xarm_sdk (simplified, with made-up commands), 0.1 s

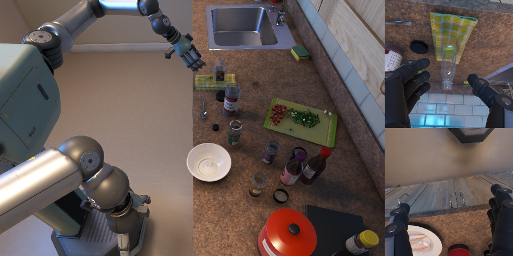R 469 -272 173, 0 0 -100, 0 100 0, 126, tips 0 -75 145, 23 74 147, 0 74 147, -23 74 147. L 589 483 142, 64 8 -76, -12 99 1, 61, tips 0 40 145, 23 -39 147, 0 -39 147, -23 -39 147. Camera 651 -460 828, -7 62 -78, 100 8 -2
right.set_servo_cartesian([469.4, -271.9, 172.5, -179.9, -0.2, -180.0])
right.set_gripper_position(850)
right.move_thumb(0.0, -75.3, 145.1)
right.move_index(23.0, 73.6, 146.7)
right.move_middle(0.0, 73.6, 146.7)
right.move_ring(-23.0, 73.6, 146.7)
left.set_servo_cartesian([589.4, 482.8, 141.5, 179.3, 40.1, -173.7])
left.set_gripper_position(413)
left.move_thumb(0.0, 40.2, 145.2)
left.move_index(23.0, -38.5, 146.5)
left.move_middle(0.0, -38.8, 146.8)
left.move_ring(-23.0, -38.8, 146.9)

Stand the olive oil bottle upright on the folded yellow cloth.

right.set_servo_cartesian([469.2, -271.9, 172.6, -179.9, -0.1, -179.9])
left.set_servo_cartesian([550.7, 476.2, 151.8, 179.4, 33.9, -174.6])
left.set_gripper_position(419)
left.move_thumb(0.0, 40.6, 145.2)
left.move_index(23.0, -39.5, 146.5)
left.move_middle(0.0, -39.5, 146.8)
left.move_ring(-23.0, -39.5, 146.9)
